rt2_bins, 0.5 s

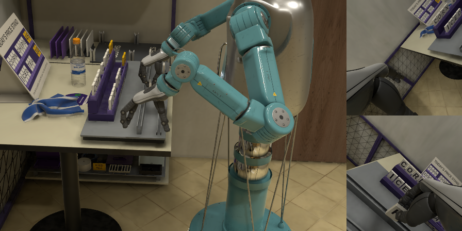R 417 11 905, 5 1 -100, 98 20 5, 3, tips 14 36 124, 24 54 126, 6 56 125. L 304 464 974, 0 0 -100, -100 0 0, 96, tips 15 12 123, 21 -106 124, 4 -106 125. Base. Camera 1 1589 1599, 18 -87 -45, -97 -22 4

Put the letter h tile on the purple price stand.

0 205 86 172 128 128 128 255 128 128 128 128 128 128 128 128 128 128 128 128 128 128 128 0 128 128 128 128 128 128 128 128 128 128 128 128
